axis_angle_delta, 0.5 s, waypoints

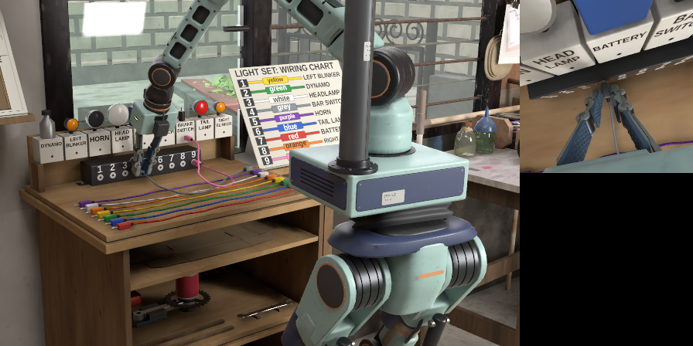R 596 302 54, 42 8 -90, 16 -99 -1, 18. Camera -1146 883 530, 85 -45 -26, -46 -89 1

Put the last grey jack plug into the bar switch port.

position: -1.0 -0.2 2.2; rotation: -0.54 -0.21 0.82 0.8; gripper: 1.9
